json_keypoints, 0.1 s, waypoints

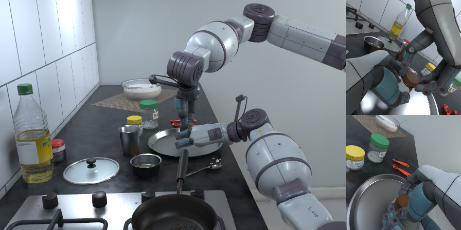R 754 -243 975, 1 0 -100, -24 -97 0, 32, tips 15 30 153, 34 80 154, 10 84 154. L 746 -233 936, 43 -78 -46, -87 -49 1, 36, tips 19 -31 152, 31 -87 155, 5 -86 155. Camera 811 789 1358, -1 -95 -31, -100 2 -2
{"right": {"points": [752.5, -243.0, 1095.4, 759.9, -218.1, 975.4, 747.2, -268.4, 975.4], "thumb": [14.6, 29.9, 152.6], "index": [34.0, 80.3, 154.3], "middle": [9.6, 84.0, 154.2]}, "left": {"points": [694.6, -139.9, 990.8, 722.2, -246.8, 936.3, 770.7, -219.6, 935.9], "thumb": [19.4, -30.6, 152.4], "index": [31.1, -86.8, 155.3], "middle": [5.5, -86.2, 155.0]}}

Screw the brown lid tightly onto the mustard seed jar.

{"right": {"points": [753.1, -243.1, 1093.6, 759.2, -225.7, 973.6, 748.2, -261.0, 973.6], "thumb": [32.7, 57.6, 145.5], "index": [30.9, 66.9, 150.1], "middle": [8.6, 69.6, 149.8]}, "left": {"points": [694.5, -141.0, 990.7, 730.0, -243.7, 935.8, 765.1, -223.4, 935.7], "thumb": [25.1, -52.7, 147.4], "index": [29.4, -66.5, 149.5], "middle": [5.7, -75.7, 151.6]}}
